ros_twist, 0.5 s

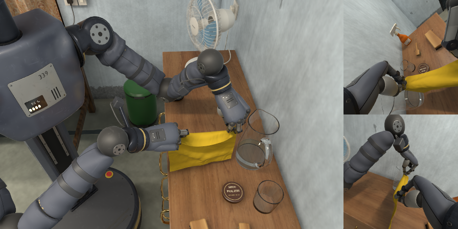R 416 213 233, -15 52 -84, 65 69 31, 0, tips 11 47 124, 24 47 125, 7 67 124, -10 42 60, -21 40 54. L 534 352 236, 10 24 -96, -93 38 0, 0, tips 15 -38 125, 23 -45 124, 7 -49 126, -10 -43 56, -22 -42 51. Camera 744 -152 859, -45 50 -74, 74 67 0

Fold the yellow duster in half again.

right_twist: {linear: {x: 0.021, y: -0.038, z: -0.001}, angular: {x: 0.01, y: 0.01, z: 0.02}}
right_gripper: {position: 0.000}
right_thumb: {thumb_x: 0.000, thumb_y: 0.000, thumb_z: 0.000}
right_index: {index_x: 0.000, index_y: 0.000, index_z: 0.000}
right_middle: {middle_x: 0.000, middle_y: 0.000, middle_z: 0.000}
right_ring: {ring_x: 0.000, ring_y: 0.000, ring_z: 0.000}
right_little: {little_x: 0.000, little_y: 0.000, little_z: 0.000}
left_twist: {linear: {x: 0.041, y: -0.064, z: -0.005}, angular: {x: 0.00, y: 0.00, z: -0.10}}
left_gripper: {position: 0.000}
left_thumb: {thumb_x: 0.000, thumb_y: 0.000, thumb_z: 0.000}
left_index: {index_x: 0.000, index_y: 0.000, index_z: 0.000}
left_middle: {middle_x: 0.000, middle_y: 0.000, middle_z: 0.000}
left_ring: {ring_x: 0.000, ring_y: 0.000, ring_z: 0.000}
left_little: {little_x: 0.000, little_y: 0.000, little_z: 0.000}
